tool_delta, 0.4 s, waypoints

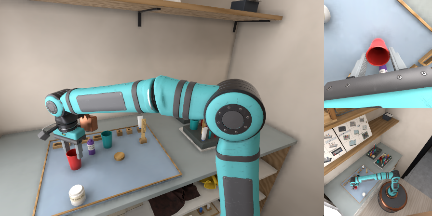R -332 476 550, 0 100 0, -94 1 34, 52. Camera 557, 2 42 91, 100 -5 0

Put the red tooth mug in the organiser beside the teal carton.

R494498465500500500496
